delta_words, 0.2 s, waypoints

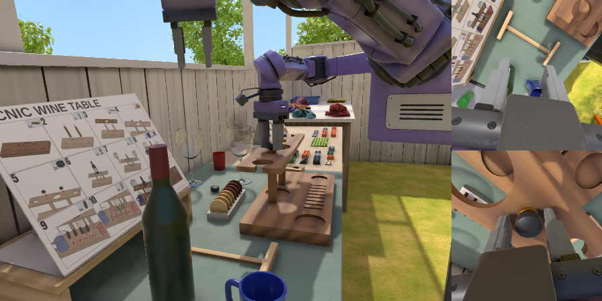R 118 187 816, 0 100 0, 54 0 -84, 44. L -59 -36 609, 0 98 21, 100 0 -2, 42. Base. Camera 1153, -1 24 97, 100 5 0

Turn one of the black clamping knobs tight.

R right 0 ccw 27 L right 0 B500500500
